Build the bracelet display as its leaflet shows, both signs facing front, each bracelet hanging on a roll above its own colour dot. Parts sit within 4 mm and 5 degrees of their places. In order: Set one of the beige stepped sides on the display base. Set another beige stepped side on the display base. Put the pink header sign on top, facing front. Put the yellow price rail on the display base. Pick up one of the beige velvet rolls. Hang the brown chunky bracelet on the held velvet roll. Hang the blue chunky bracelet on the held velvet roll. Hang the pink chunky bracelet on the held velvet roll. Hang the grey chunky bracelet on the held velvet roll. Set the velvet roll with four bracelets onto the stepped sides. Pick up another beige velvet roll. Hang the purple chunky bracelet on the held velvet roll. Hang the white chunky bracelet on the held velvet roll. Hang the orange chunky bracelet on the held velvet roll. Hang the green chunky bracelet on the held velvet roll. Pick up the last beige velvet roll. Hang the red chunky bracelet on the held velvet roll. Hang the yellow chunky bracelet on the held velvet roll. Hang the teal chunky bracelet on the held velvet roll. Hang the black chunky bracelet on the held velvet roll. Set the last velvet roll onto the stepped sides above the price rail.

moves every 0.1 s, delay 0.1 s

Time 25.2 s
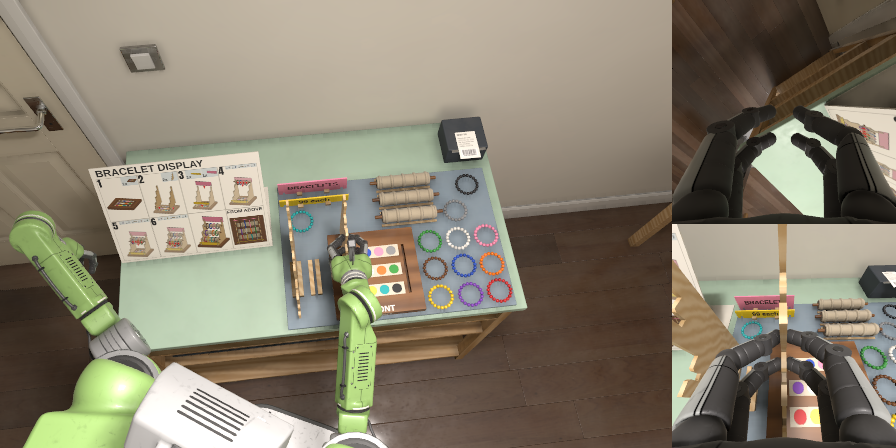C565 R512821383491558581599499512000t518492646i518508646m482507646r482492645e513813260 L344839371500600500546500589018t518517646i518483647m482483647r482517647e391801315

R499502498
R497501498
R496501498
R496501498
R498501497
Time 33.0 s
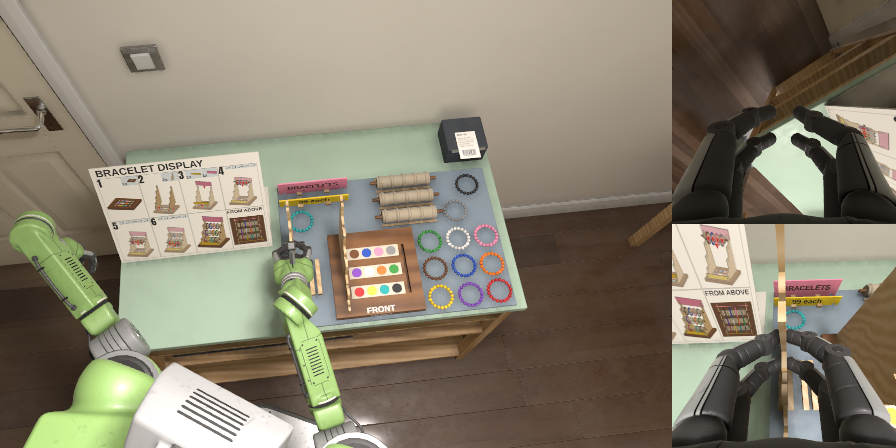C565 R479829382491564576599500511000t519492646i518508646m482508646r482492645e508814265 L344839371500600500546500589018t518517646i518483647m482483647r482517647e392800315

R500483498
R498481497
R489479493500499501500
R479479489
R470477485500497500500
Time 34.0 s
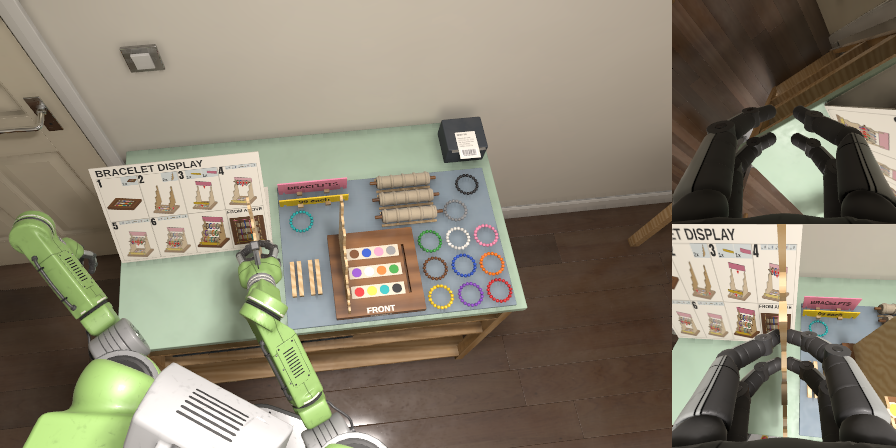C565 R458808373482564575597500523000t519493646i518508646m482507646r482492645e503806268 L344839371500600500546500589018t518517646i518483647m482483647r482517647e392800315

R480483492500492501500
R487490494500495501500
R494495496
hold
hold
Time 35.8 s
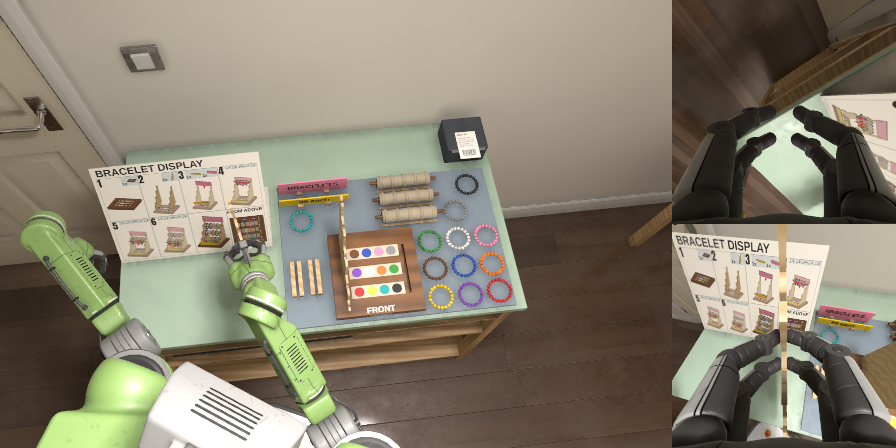C565 R457801370473564572594500535000t519493646i518508646m482507646r482492645e511803271 L353840371501600500546499589018t518517646i518483647m482483647r482517647e402800315

B524443500
B523445500
B521450500
B518457500
B514467500
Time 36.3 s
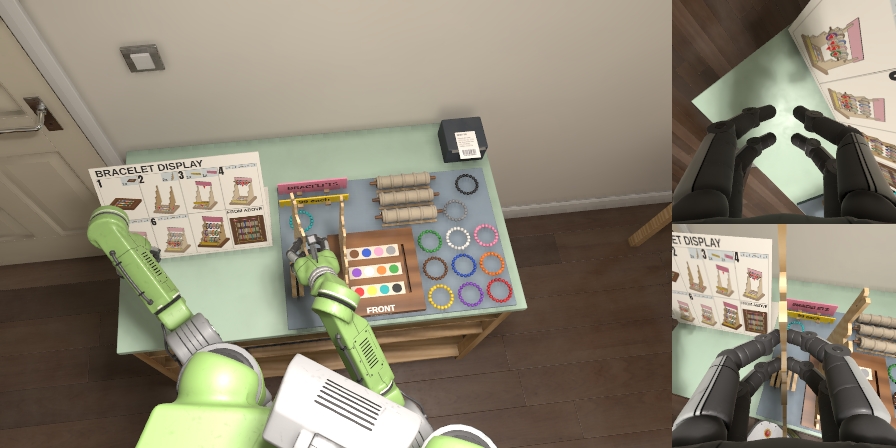C565 R493801373472564572594501535000t519493646i518508646m482507646r482492645e546803274 L389839374500600500546500589018t518517646i518483647m482483647r482517647e438800318

B508480499
hold
hold
hold
hold
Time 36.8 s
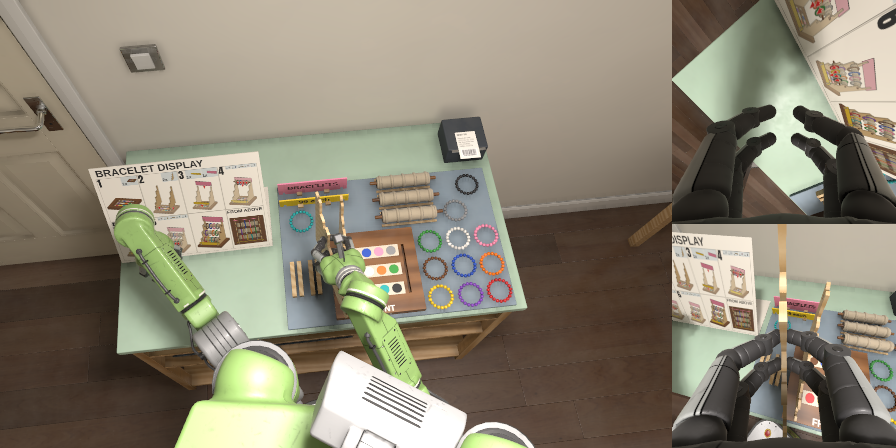C565 R501800373472564572594501535000t519493646i518508646m482507646r482492645e552803274 L397839374500600500546500589018t518517646i518483647m482483647r482517647e444800318

R504499500500500500500
hold
hold
Rt500528482r500533480
hold
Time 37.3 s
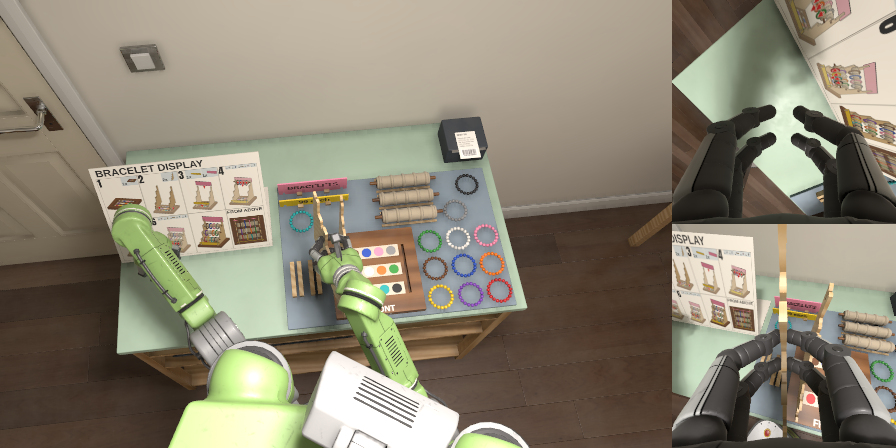C565 R501800373473564572594501535000t519493646i518508646m482507646r482492645e552802274 L397839375500600500546500589018t518517646i518483647m482483647r482517647e444800318

hold
R504493493499501500500e500500499
R510487486498501501500e500502500 Le500499500
R517478478497502502500
R523472473496503502500
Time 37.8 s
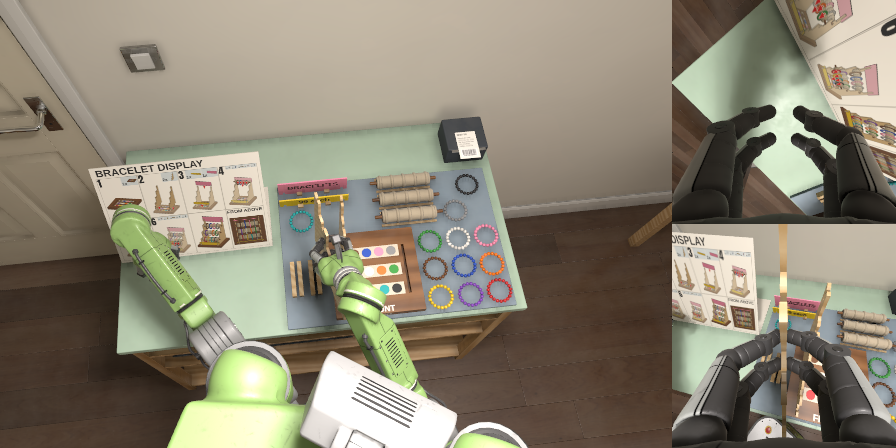C565 R502797370473565571594502534000t519493646i518508646m482507646r482492646e553803273 L396840375500600500546500589018t518517646i518483647m482483647r482517647e444800318

R528470473496504501500
R532475478496505501500
R535484488498505501500
R538494499500505500500
R540506510501506499500
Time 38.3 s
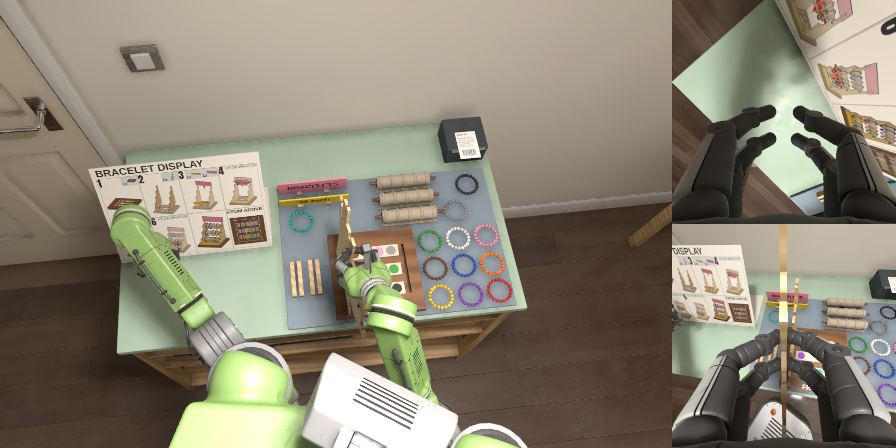C565 R516786360476568569596506527000t519493646i518508646m482507646r482492646e555802273 L396839375500600500546500589018t518517646i518483647m482483647r482517647e443800318

R539516517502506499500
R536524521503505499500
R532528523504504499500
R529531524504503499500
R527532524505503499500
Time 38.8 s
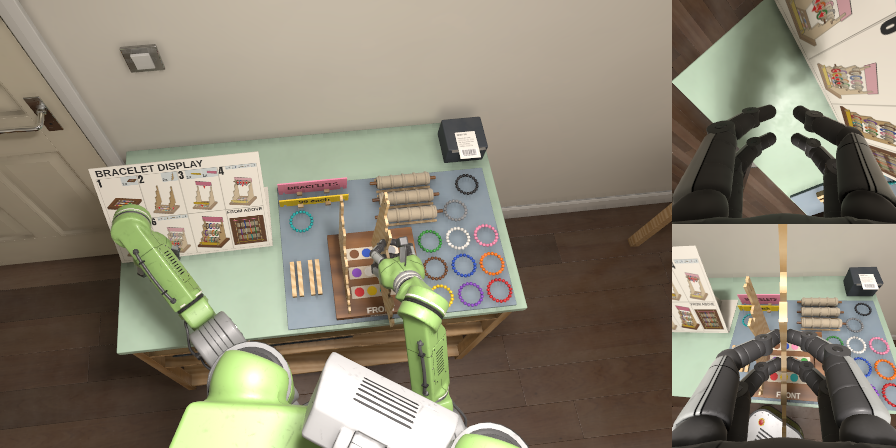C565 R537797371484565574598504518000t519493646i518508646m482507646r482492646e561811271 L396839375500600500546500589018t518517646i518483647m482483647r482517647e443800318

R526533524505503499500
R525534523505504499500
R523533522505503499500
R520529519505503499500
R515521513
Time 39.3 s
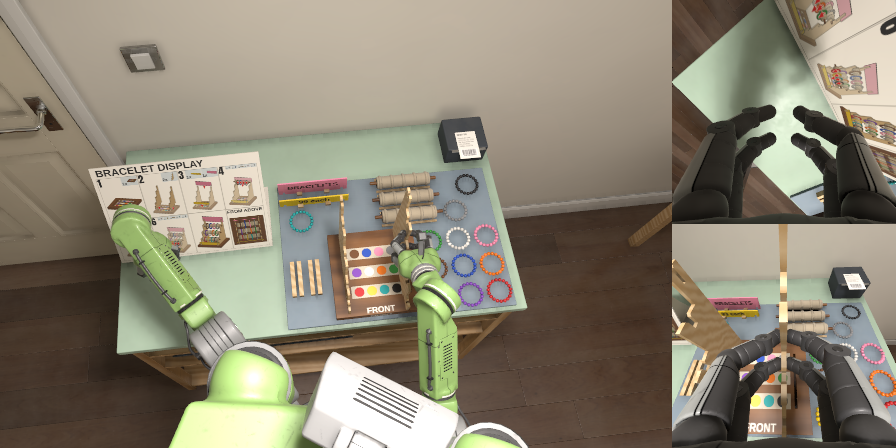C565 R551815384489560579599501513000t519493646i518508646m482507646r482492646e563820269 L396839375500600500546500589018t518517646i518483647m482483647r482517647e443800318

R509513508503501500500
R504505503
hold
R500499498
Re499515511
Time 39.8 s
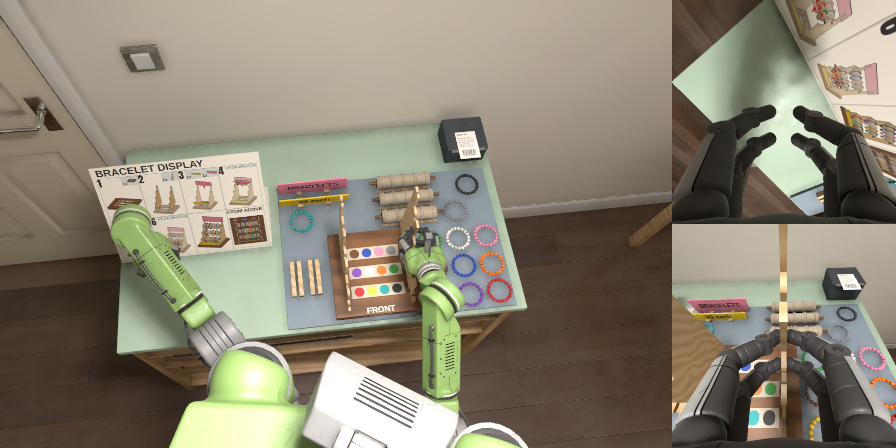C565 R554820388490557582599501512000t519493646i518508646m482507646r482492646e564821269 L396839375500600500546500589018t518517646i518483647m482483647r482517647e443800318

hold
Ri500462473r500532480
hold
R500501499500500499500
R500503499500499498500
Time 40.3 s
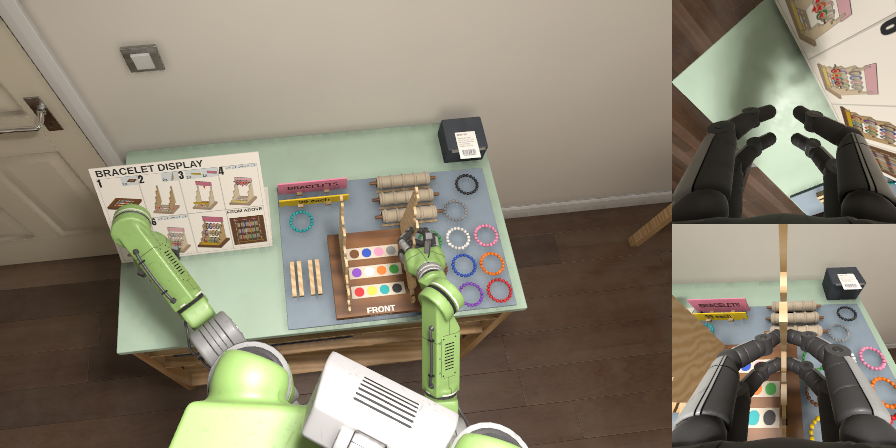C565 R554820388490557581599500512000t519493646i518508646m482507646r482492646e564822270 L396839375500600500546500589018t518517646i518483647m482483647r482517647e443800318

R501505500
R501505500501499499500
R501504499
R498502498
R496501498
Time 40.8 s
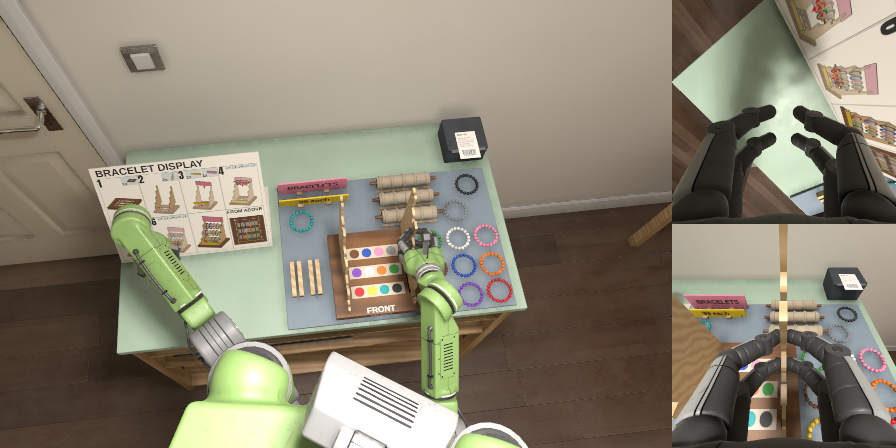C565 R554822388490557582599498513000t519493646i518508646m482507646r482492646e564823269 L396839375500600500546500589018t518517646i518483647m482483647r482517647e443800318

R495501498
R496501498t500528481r500531481
R499500497
R503501496
R504501495
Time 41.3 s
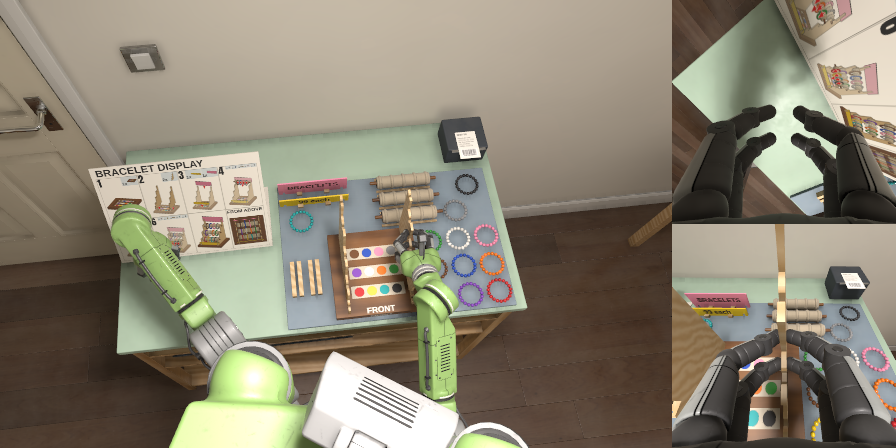C565 R552824387490557581599498513000t519493646i518508646m482507646r482492646e563824268 L396839375500600500546500589018t518517646i518483647m482483647r482517647e443800318

R504500494
R503500496500501501500
R502501499498501501500
R501501501497500500500
R501501503496500500500
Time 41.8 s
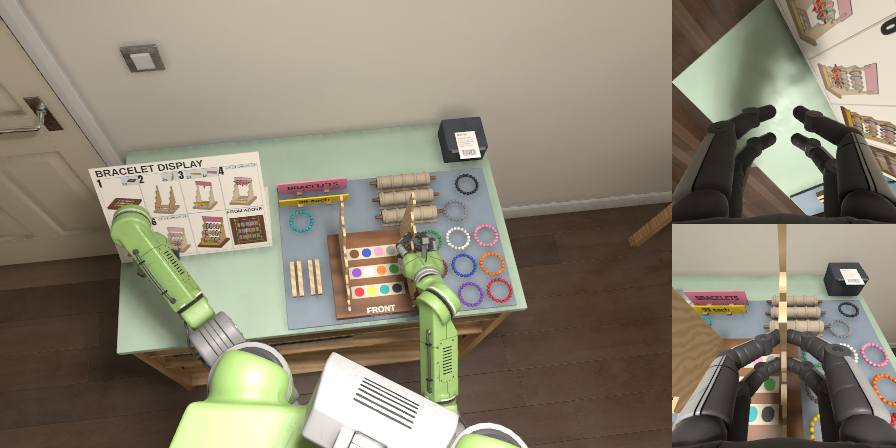C565 R553825387491558581599498513000t519493646i518508646m482507646r482492646e564824267 L396839375500600500546500589018t518517646i518483647m482483647r482517647e443800318

R500502503497500500500
R500503503497500500500
R500503502
R500503502498500500500
R500504501
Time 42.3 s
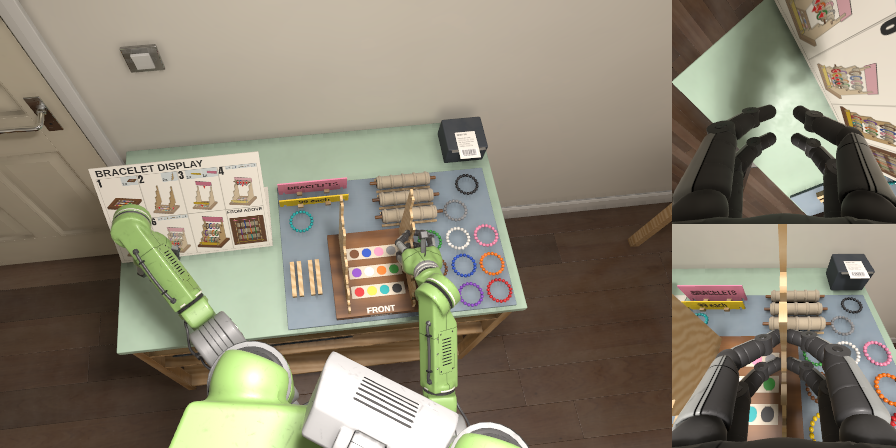C565 R553826389491563577599499513000t519493646i518508646m482507646r482492646e563822271 L396839375500600500546500589018t518517646i518483647m482483647r482517647e443800318

R500504501499500500500
R500503501
hold
hold
hold
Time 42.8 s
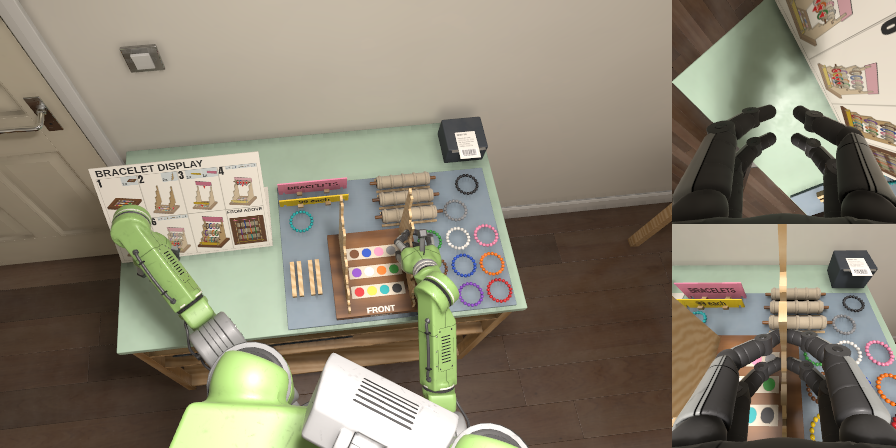C565 R553828389491564576599499513000t519493646i518508646m482507646r482492646e563822273 L396839375500600500546500589018t518517646i518483647m482483647r482517647e443800318

hold
R501499499
Rr500531482
hold
hold
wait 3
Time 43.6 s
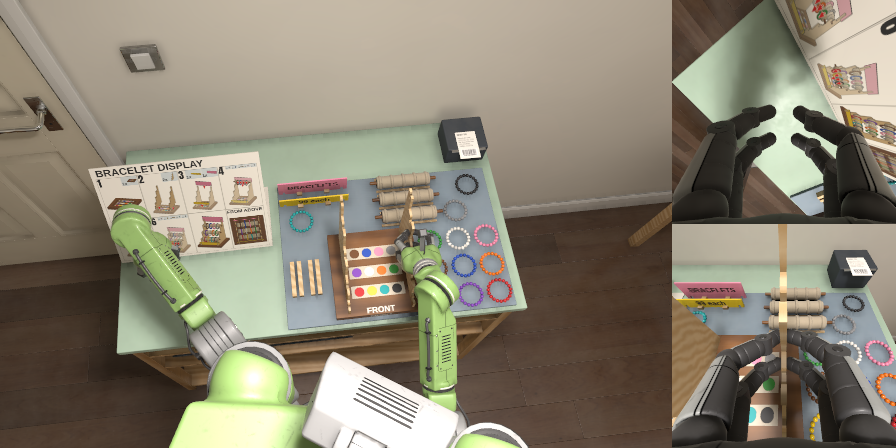C565 R553828389491564576599499513000t519493646i518508646m482507646r482492646e563822273 L396839375500600500546500589018t518517646i518483647m482483647r482517647e443800318

hold
Rt499526484i500465476m500466477r500528484
Rt500512494i500483492m500483492r500514495
Rt500499500i500499500m500500501r500500501
Ri500501500m500501500r500499500
Rt500499500i500501500m500501500r500499500
Rt500499499i500502499m500502499r500499499
hold
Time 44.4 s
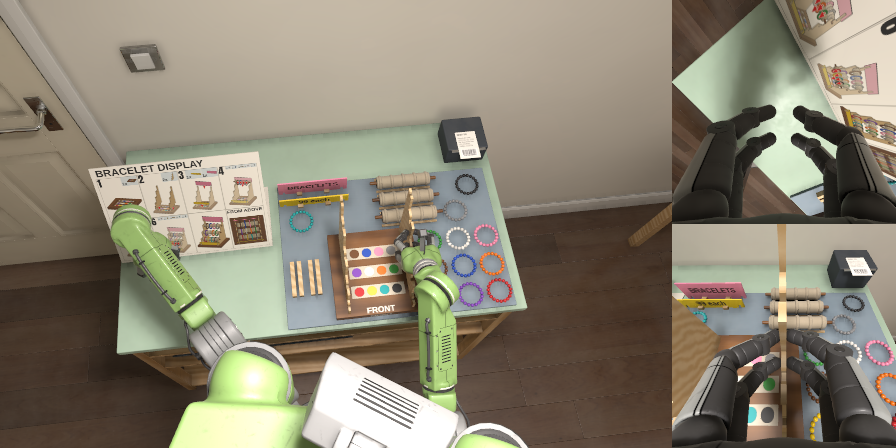C565 R553828389491564576599499513004t519490646i518510647m482510647r482489647e563822273 L396839375500600500546500589018t518517646i518483647m482483647r482517647e443800318

hold
Rt500499500r500499500
Rt500494500i500506500m500507500r500494500
hold
Rt500495501i500506501
hold
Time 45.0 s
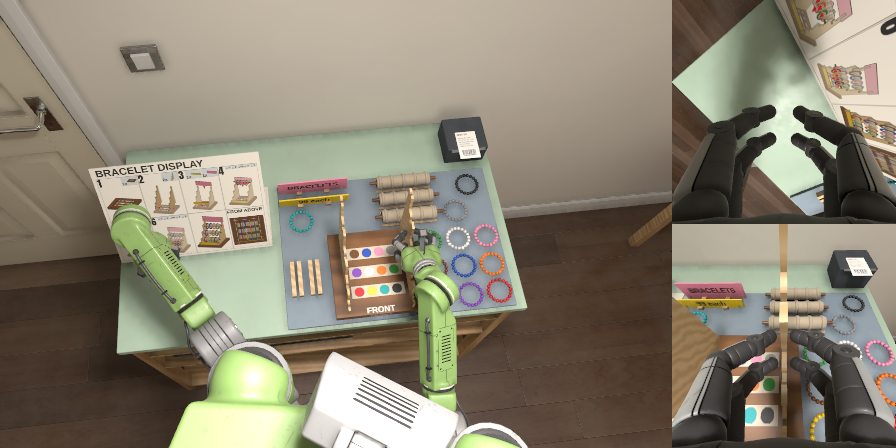C565 R553828389491564576599499513016t519484646i518516646m482516646r482484646e563822273 L396839375500600500546500589018t518517646i518483647m482483647r482517647e443800318

hold
Rt500499500r500499500
hold
hold
R501496493 L503496503501502506500
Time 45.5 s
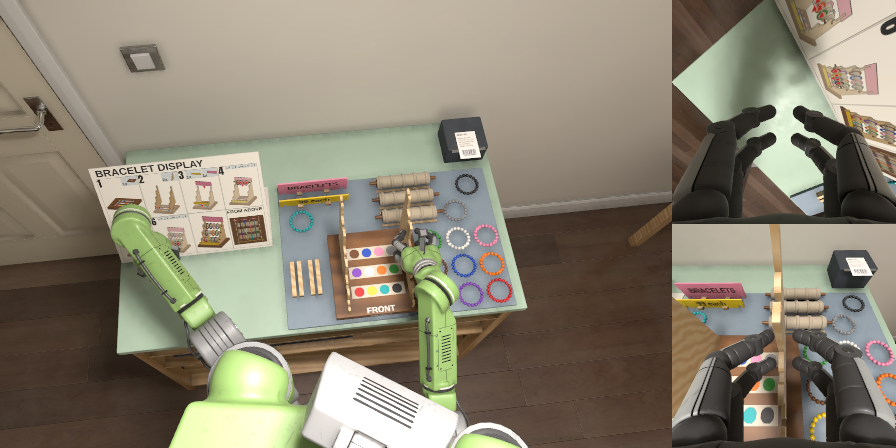C565 R553828390491564576599499513019t519482647i518518647m482517646r482482646e563822273 L396839375500600500546500589018t518517646i518483647m482483647r482517647e443800318

R502491487 L507493510502504512500e515505499
R504485479 L514487519503508520500e524508498
R505480474t500497500i500503500m500504500r500497500 L519479528504511527500
R504479473t500492500i500509500m500509500r500491500 L523473534506512531500
R505479477t500487500i500514500m500514500r500486500 L524469537508511531500
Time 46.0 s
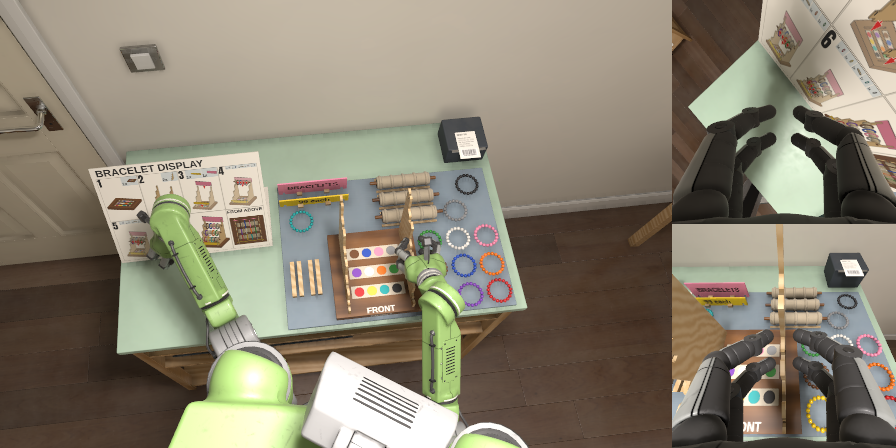C565 R554821380491564577599499513022t519480647i518519647m482519646r482481646e564821267 L401833385468594507555513582018t518517646i518483647m482483647r482517647e453804318

R513479482499500498500t500483500i500517500m500517500r500483500 L522467538509510531500
R524477488497501497500t500482500i500519500m500519500r500482500 L519465536510509531500
R538474493496502496500t500484500i500517500m500518500r500483500 L515464533512509530500
R550472497496502495500m500512500 L512463530513508530500
R556472499496502495500 L509462527514508530500
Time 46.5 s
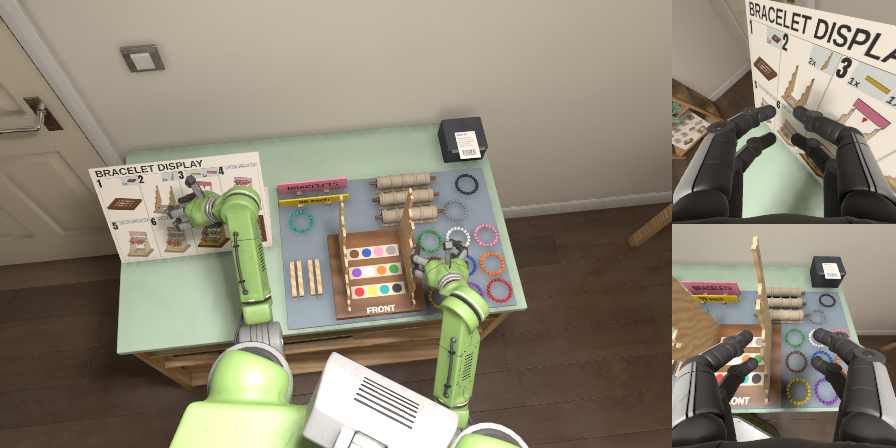C565 R570807374496567574599494511074t519455647i518545647m482545646r482455647e566814269 L411812407424555533556532577018t518517646i518483647m482483647r482517647e467812318

R558474499497502496500t500498500 L507461525514508530500
R559477498e519485520 L508461524514510529500
R558481496501500500500i500501500e524493519 L510462524513512528500e503511497
R551486494503499504500 L515465524512514526500
R542490493505498506500 L521467525512516525500
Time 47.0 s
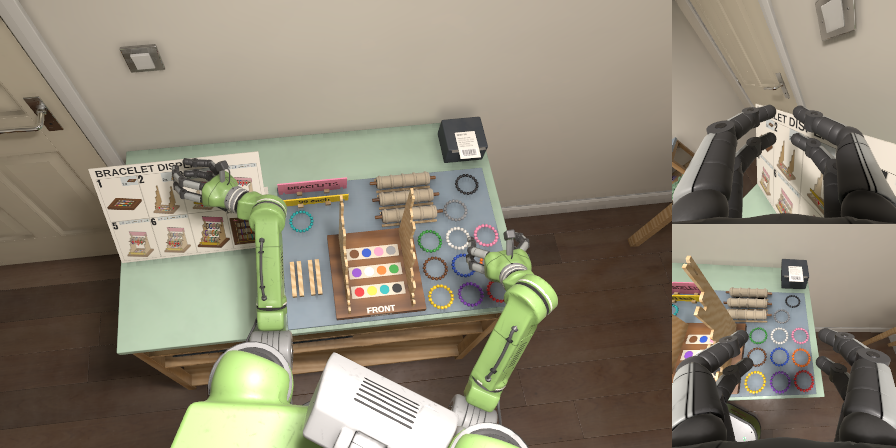C565 R598797373498569573599492511078t519453647i518547647m482547646r482453647e574808277 L415792420416507554552540575018t518517646i518483647m482483647r482517647e470819316

R528494494505498505500 L527473527510518523500
R517496496504499504500 L531478529508520521500
L536485530505522519500
R501499499 L541491530502523518500
L545497530500523516500
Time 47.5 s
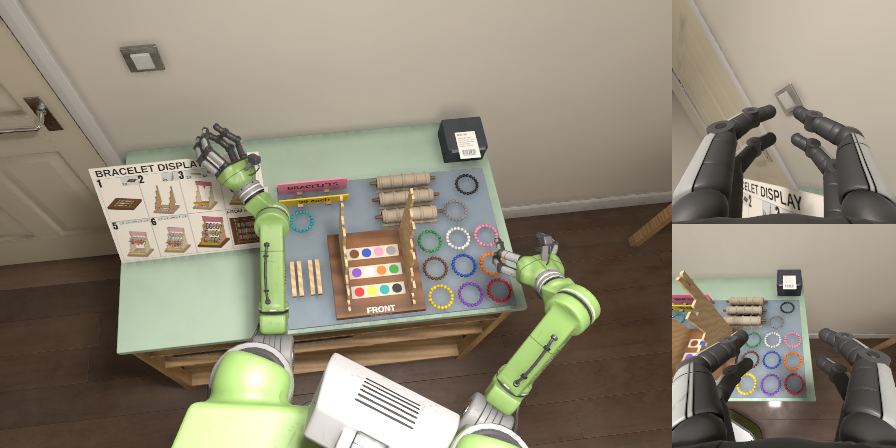C565 R609795371491564576599499513078t519453647i518547647m482547646r482453647e581807277 L437778438449469580561553560018t518517646i518483647m482483647r482517647e470823315

R500500499 L547502529497524514500
L549509527495524512500
L549513525493524511500
L549519523490523511500
L547523520488522510500
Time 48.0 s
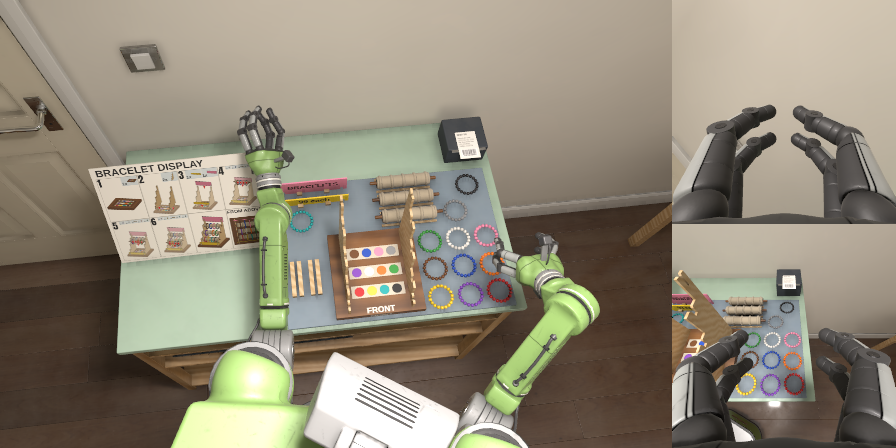C565 R609795371491564576599499513078t519453647i518547647m482547646r482453647e581807277 L462782452489469594566569530018t518517646i518483647m482483647r482517647e470820317

L546528516486521509500
L544531513485520508500
L542535510482519508500e500461515
Re502503504 L540539508480519509500e501470518
Re503506504 L537542505478517509500e501475521
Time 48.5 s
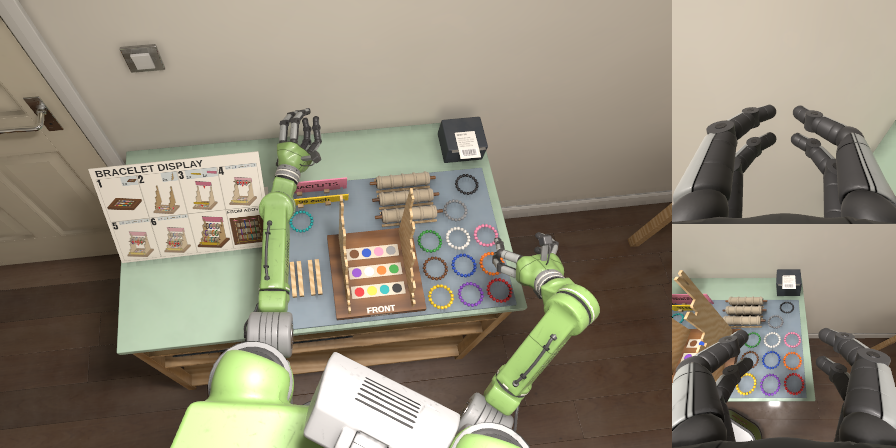C565 R609794371491564576599499513078t519453647i518547647m482547646r482453647e581806277 L489798459528496596557581487018t518517646i518483647m482483647r482517647e471798321

L534545502476516510500e502484523
L528544499475514512500e503490524
Re500499500 L521546496473511513500e504493525
L513543493472508514500e505491526
L506541490472505515500e506489527
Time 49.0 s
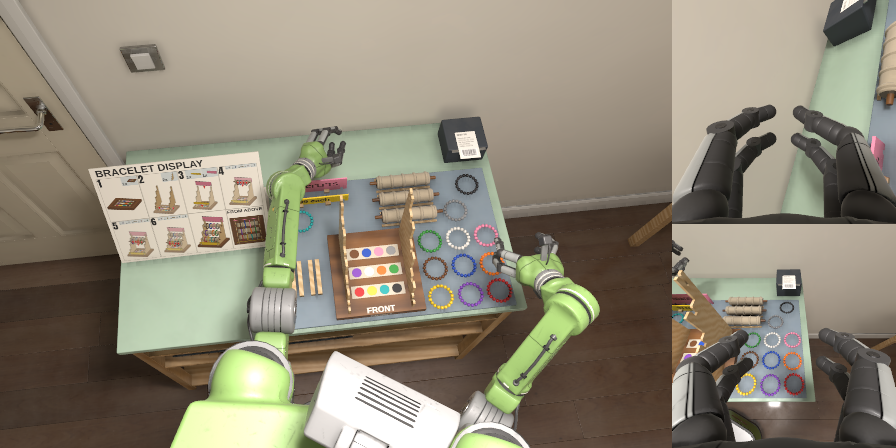C565 R609795371491564576599499513078t519453647i518547647m482547646r482453647e582808278 L505824459546543577531574440018t518517646i518483647m482483647r482517647e472791332

L497537487472502517500
L489532486472500519500
L481525484472498520500
L476518483473495521500
L474509483477494521500
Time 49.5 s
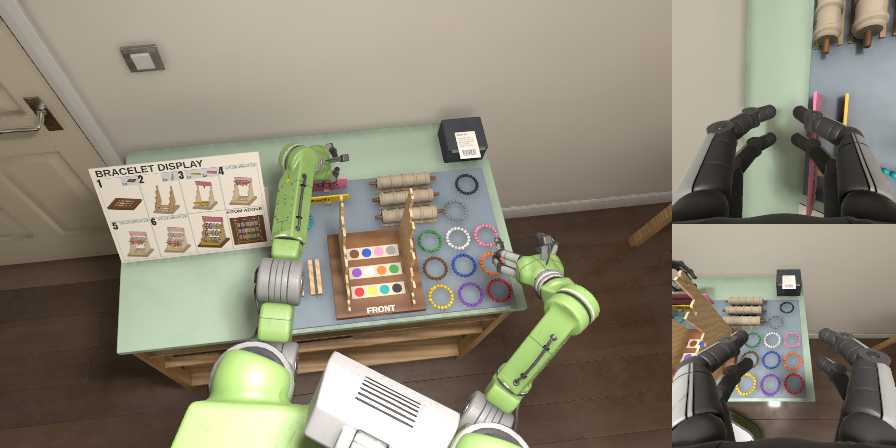C565 R609795371491564576599499513078t519453647i518547647m482547646r482453647e582808278 L498844451521590539511538408018t518517646i518483647m482483647r482517647e477783349

L476503484481495518500
L481500487487496514500
L488498491492497509500
L494498495495498505500
Le501510504
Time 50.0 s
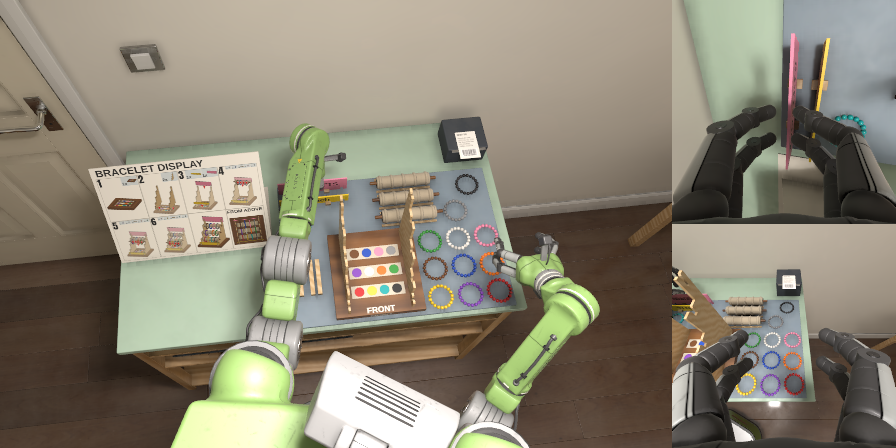C565 R609795371491564576599499513078t519453647i518547647m482547646r482453647e582808278 L489845445498598520511520403018t518517646i518483647m482483647r482517647e480778356

L500500498
hold
hold
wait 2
R499499498 L499498499
hold
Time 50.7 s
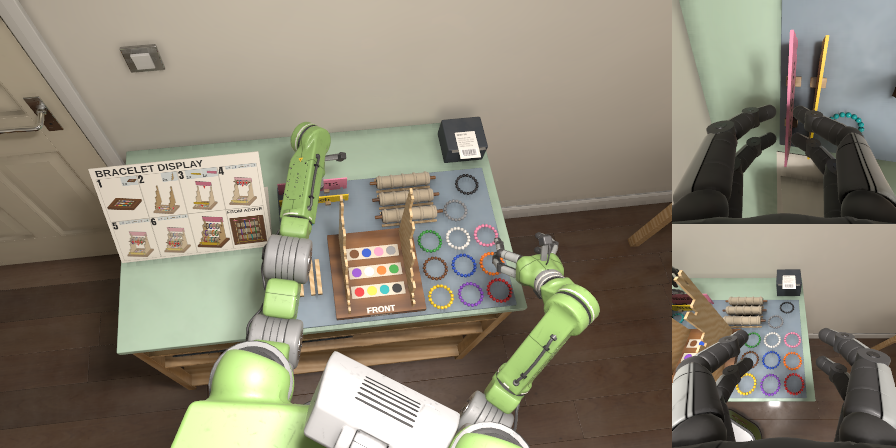C565 R609795371491564576599499513078t519453647i518547647m482547646r482453647e582808278 L489845445497598519512519402018t518517646i518483647m482483647r482517647e480779357

R499499499
hold
hold
L500507498501501500500
L501515498
L501521498
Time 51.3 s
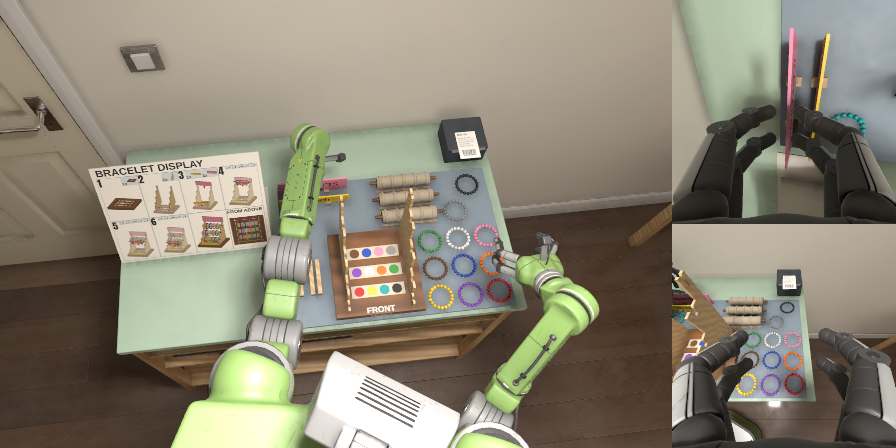C565 R609795371491564576599499513078t519453647i518547647m482547646r482453647e582808278 L489848445498598519511519402018t518517646i518483647m482483647r482517647e480781356

L501521499t500498500i500503500m500503500r500497500
L500518499t500496500i500505500m500505500r500495500
L499513499t500496500i500505500m500505500r500495500
Lt500496500i500505500m500505500r500495500
L500501498t500496500i500505500m500505500r500495500
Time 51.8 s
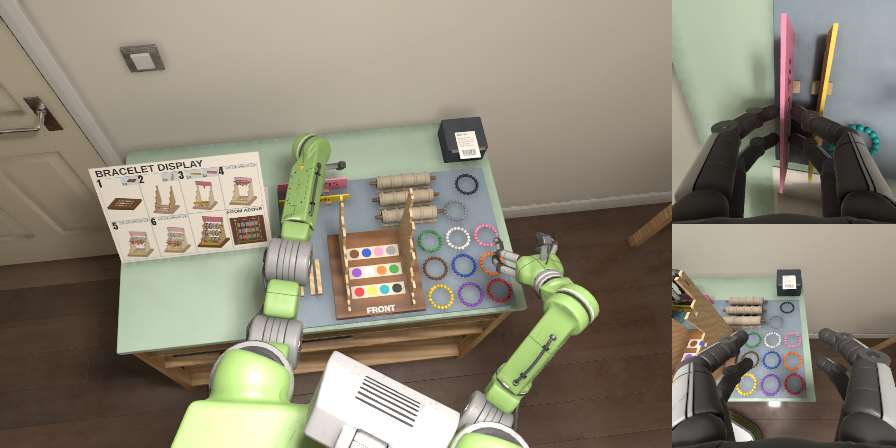C565 R609795371491564576599499513078t519453647i518547647m482547646r482453647e582808278 L489856445498598519511519402009t518513646i518488647m482488647r482512647e480785357

Lt500496500i500505500m500505500r500495500
Lt500496500i500505500m500505500r500495500
Lt500496501i500505500m500503500r500499500
Lt500499500i500503499m500503499r500496499
L500499499t500496498i500508496m500508496r500491496
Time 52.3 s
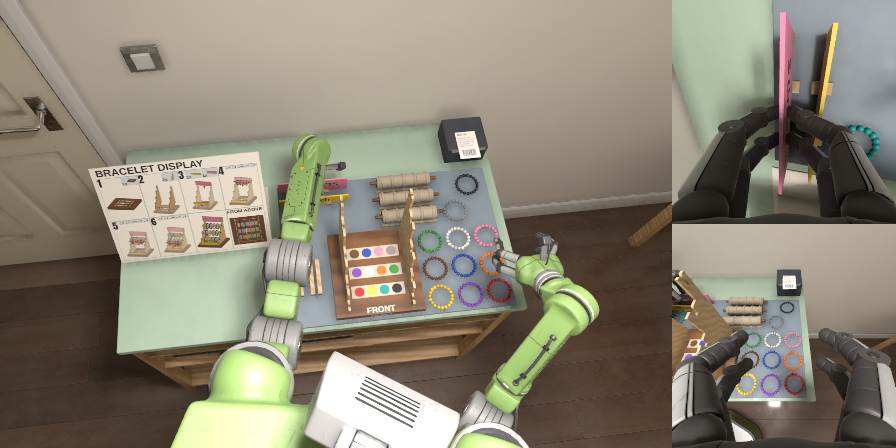C565 R609795371491564576599499513078t519453647i518547647m482547646r482453647e582808278 L489856445498598519511520403001t518509647i518492648m482491648r482509648e480785357

L500495499t500493495i500513493m500513493r500486493
L500489499t500491495i500514493m500514493r500485492e500499500
Re501500502 L500482499r500485493e500502500
L503478499r500486494
L515476503501501499500i500512494
